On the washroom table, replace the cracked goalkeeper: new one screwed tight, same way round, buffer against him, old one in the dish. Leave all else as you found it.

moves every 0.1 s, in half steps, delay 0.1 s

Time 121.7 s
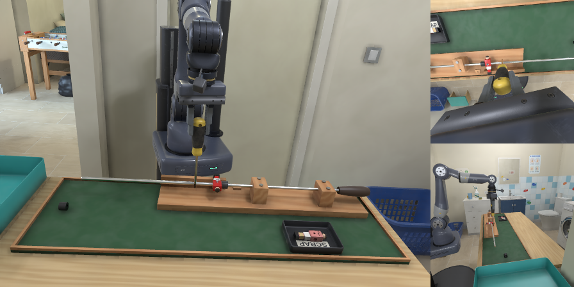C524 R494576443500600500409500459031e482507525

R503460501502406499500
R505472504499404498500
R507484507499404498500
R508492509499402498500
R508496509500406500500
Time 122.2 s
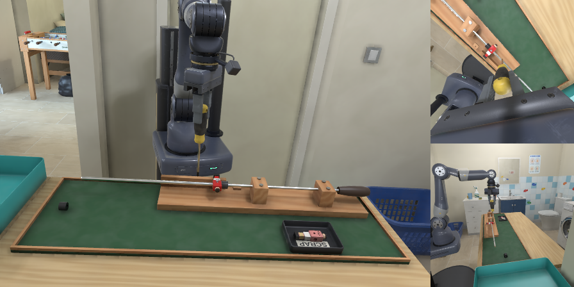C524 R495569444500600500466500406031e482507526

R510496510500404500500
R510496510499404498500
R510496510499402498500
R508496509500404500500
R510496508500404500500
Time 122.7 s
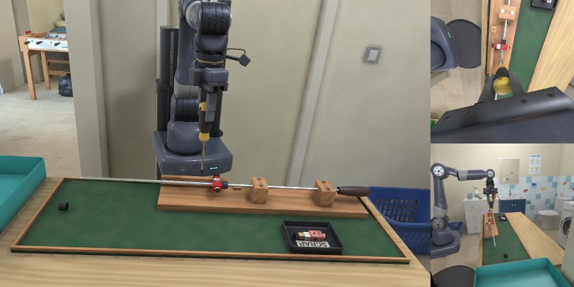C524 R498568446500600500561500421031e482506529

R511496509502406499500
R510498510502406499500
R513502508499416498500
R515504504499428498500
R511504502500450500500
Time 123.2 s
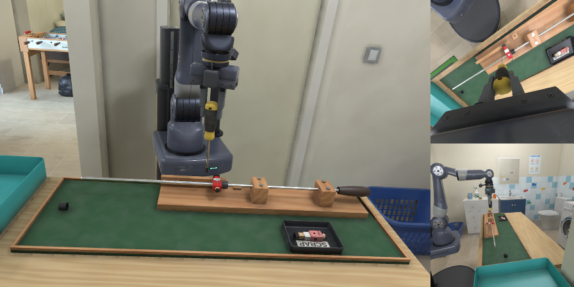C524 R502569448500600500599500488031e483506530

R508504502500468500500
R504502502500486500500
R500500500
hold
hold
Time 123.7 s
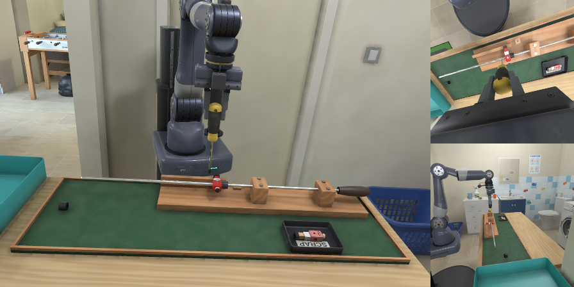C524 R503569448500600500600500503031e483506530

hold
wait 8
R513502498
R528508495
R528512495
R521514498502500499500
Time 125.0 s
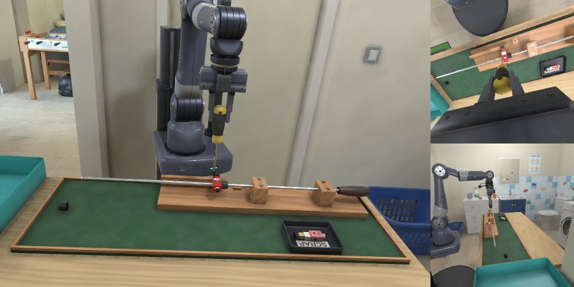C524 R507571447499600500600501503031e484507528

R510516500
R503516501
hold
R498506501
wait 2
R498508501
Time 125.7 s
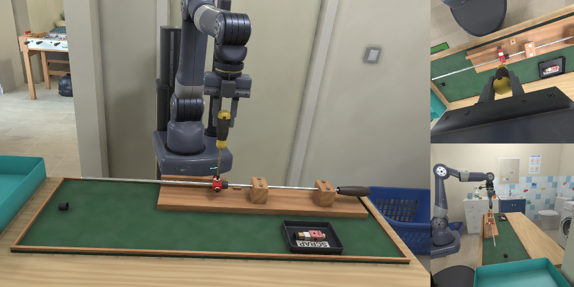C524 R509573447500600500600500503031e485507527

R498508501500506500500
R498508501500524500500
R498510501500546500500
R500510500501576502500
R500510500501602502500
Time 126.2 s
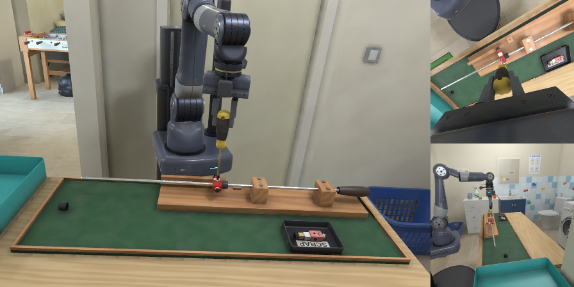C524 R509573447500600500595500470031e485507527

R498510501500614500500
R498510501500618500500
R500510500502616499500
R500510500502618499500
R500510500500616500500
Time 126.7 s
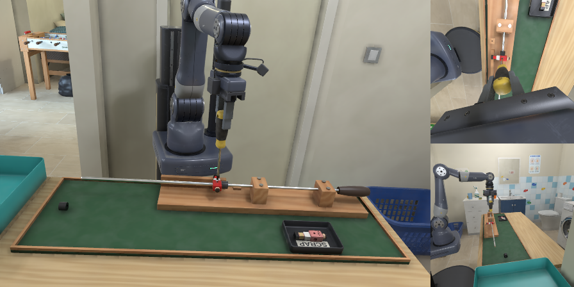C524 R509573447500600500530500405031e485507527

R500510500500616500500
R500510500499614498500
R500510500499616498500
R500510500499618498500
R501510497500616500500
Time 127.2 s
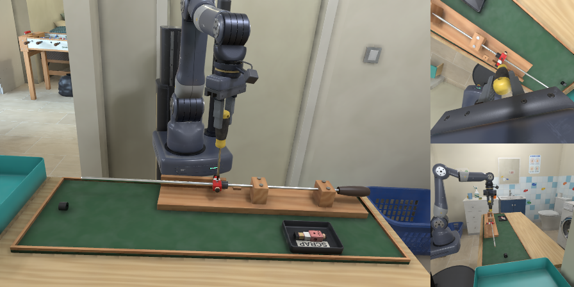C524 R509573447500600500423500436031e485507528

R501510497500618500500
R499510498498616501500
R500510500497616499500
R499510498497616499500
R499510498498616501500
